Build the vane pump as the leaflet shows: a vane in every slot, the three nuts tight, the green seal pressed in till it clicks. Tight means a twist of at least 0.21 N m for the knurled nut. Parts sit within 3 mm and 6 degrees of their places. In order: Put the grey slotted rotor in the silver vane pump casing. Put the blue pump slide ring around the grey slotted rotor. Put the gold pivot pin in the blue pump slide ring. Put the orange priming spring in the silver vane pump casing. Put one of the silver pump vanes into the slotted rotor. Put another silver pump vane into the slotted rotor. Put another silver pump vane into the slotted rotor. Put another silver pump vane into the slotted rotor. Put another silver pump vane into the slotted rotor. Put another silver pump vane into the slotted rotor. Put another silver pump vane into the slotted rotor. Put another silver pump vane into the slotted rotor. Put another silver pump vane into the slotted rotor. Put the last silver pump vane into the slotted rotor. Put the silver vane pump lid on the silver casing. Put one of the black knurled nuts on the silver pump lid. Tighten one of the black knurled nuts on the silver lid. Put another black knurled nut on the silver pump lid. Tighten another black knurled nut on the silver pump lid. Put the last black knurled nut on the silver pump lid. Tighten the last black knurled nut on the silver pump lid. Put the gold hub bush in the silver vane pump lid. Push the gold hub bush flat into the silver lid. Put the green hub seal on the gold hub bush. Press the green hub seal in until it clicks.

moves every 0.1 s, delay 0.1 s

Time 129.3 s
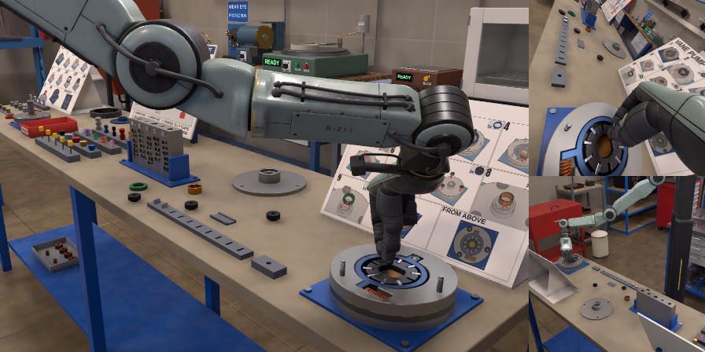C518 R547593433501600500497500600001t520542649i522570650m508554576r487552568e469518407

hold
Rt500499500i500501500
Rt500499500i500501500
Rt500497500i500503500
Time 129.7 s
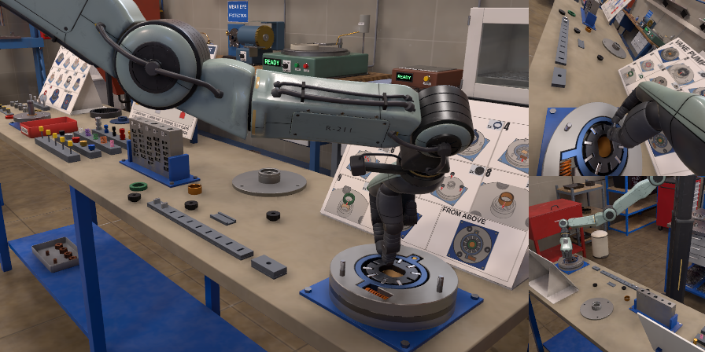C518 R547593433501600500497500600004t520540649i522571650m508554576r487552568e469518407

Rt500495500i499506500m500498503r500499503
Rt500497500i499507500m500499504r500499506
Ri499504500m500499509r500499506
Rm500501506r500499507
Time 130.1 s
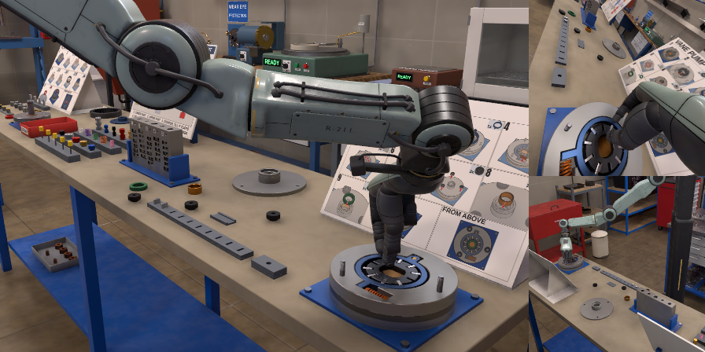C518 R547593433501600500497500600009t520536649i521575650m508553578r487551570e469518407

Ri499502500m500500504r500499506
R500498501m500500503r500498505
R497491503500501500500i499502500
R493484506500502500500i499500500m499500503
